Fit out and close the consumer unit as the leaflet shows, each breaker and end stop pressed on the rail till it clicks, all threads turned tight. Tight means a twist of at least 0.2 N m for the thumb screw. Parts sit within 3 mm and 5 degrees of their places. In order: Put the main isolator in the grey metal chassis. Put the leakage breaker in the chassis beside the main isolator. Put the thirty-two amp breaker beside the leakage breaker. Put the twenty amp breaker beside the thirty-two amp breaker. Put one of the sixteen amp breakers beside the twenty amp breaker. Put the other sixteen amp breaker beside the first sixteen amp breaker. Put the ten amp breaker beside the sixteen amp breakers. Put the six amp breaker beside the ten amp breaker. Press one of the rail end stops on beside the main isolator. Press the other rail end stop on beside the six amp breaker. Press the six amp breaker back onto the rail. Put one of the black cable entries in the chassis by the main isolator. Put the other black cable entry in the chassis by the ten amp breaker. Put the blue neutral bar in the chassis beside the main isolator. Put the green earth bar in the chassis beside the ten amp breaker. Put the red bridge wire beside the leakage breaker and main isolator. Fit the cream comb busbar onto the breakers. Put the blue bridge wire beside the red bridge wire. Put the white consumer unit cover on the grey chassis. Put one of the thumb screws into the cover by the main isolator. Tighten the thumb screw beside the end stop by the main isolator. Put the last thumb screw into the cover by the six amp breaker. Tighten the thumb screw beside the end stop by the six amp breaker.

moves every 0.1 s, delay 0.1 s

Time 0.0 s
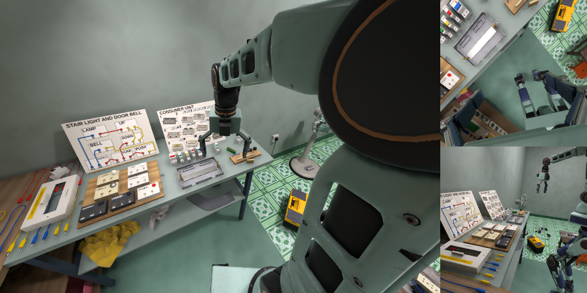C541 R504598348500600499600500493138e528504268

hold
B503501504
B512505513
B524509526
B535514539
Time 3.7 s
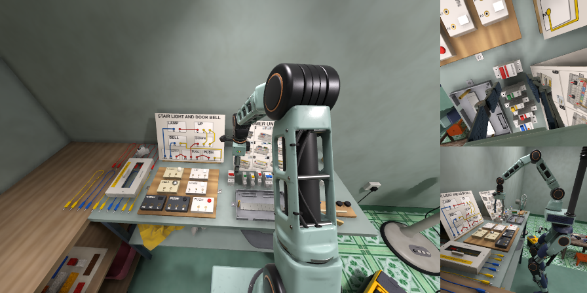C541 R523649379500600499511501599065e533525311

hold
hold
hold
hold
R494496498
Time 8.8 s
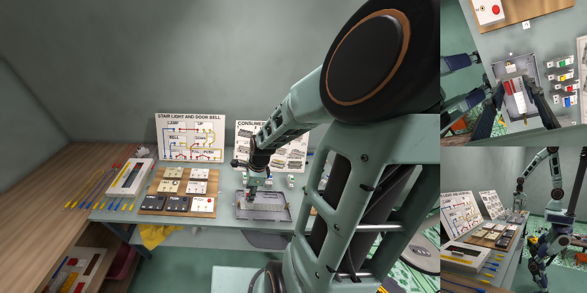C541 R532645336499600501507499600044e536507279

hold
hold
R500502499
R500506498
R500512497
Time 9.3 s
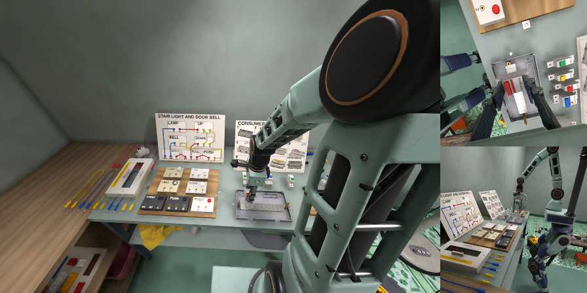C541 R532645336499600501507499600044e536507280

R500517498
R500519499
R500517500
R500513500
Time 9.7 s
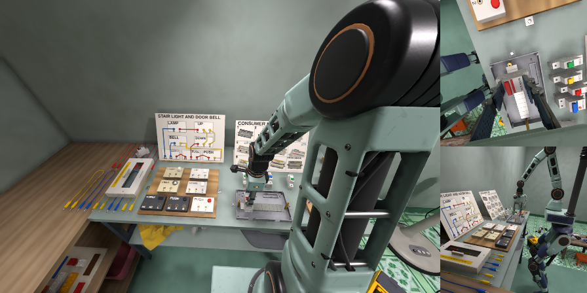C541 R532653335499600500507500600044e537510287

R500510499
R500508500501501500500
R500507500
R500507500
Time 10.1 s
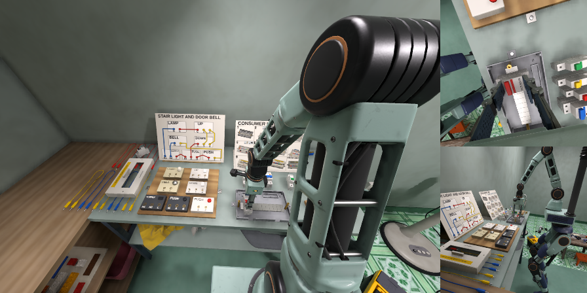C541 R532657335499600501508499600044e537511290

R500506500
R500507500
R500508500
hold
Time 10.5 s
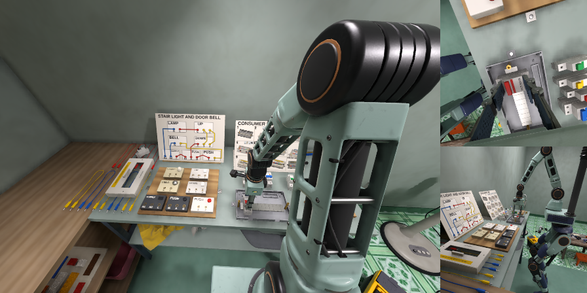C541 R532658335499600501508499600044e537512292

hold
R500504500
R500501500500500500512
R500500500
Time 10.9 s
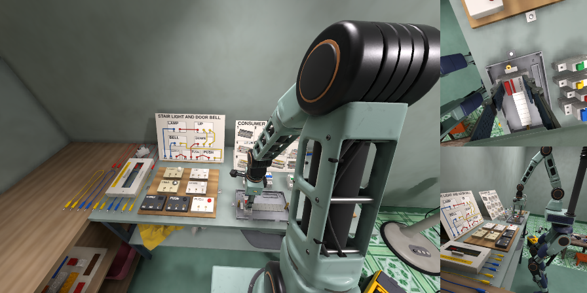C541 R532658335499600501508499600044e537512292

hold
hold
R500499500
R500495500
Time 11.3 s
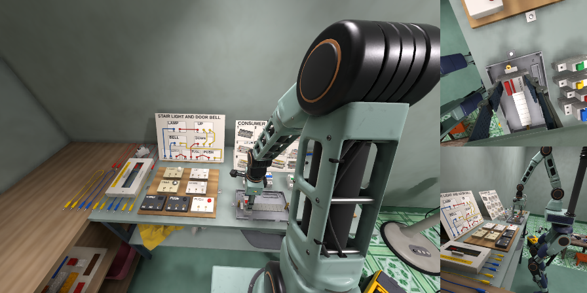C541 R532658335499600501508499600057e537512291

R500490500
R500481501
R502474502
R509472510
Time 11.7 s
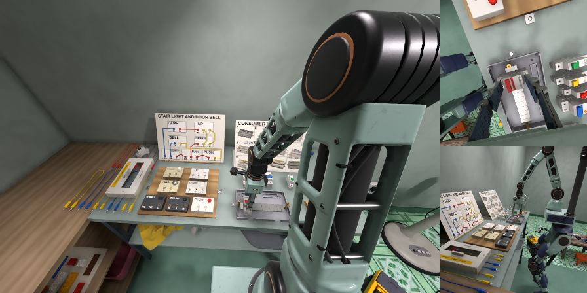C541 R532652335499600501508499600057e537509284

R518476520500500500503
R529486532
R538494541499499499503
R542500546e513515533
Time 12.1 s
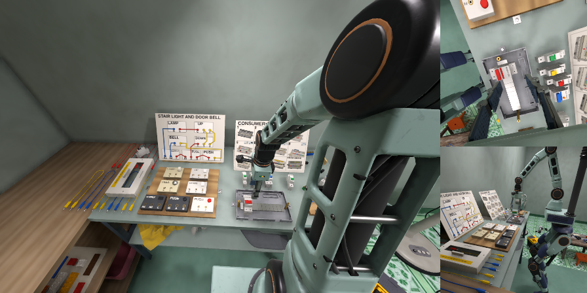C541 R540643344499600501508499600060e539509284

R542503547
R539508544
R536513539501499499503
R527513529
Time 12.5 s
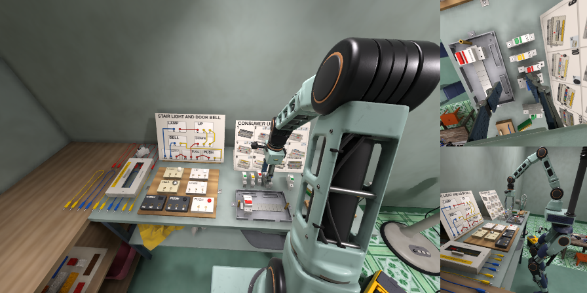C541 R558645363499600500507500600062e546517299

R516510518
R507505508
R502502503
hold
